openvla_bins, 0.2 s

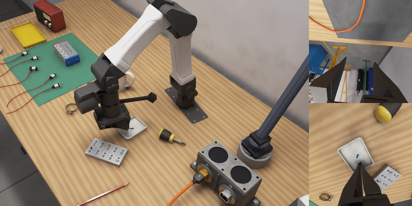R -92 78 1022, 0 71 71, 42 64 -64, 4. L 104 370 538, -43 78 45, 49 62 -61, 75. Camera 815, 0 -70 -71

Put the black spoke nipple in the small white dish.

129 132 133 128 128 127 0 128 128 128 128 128 128 255
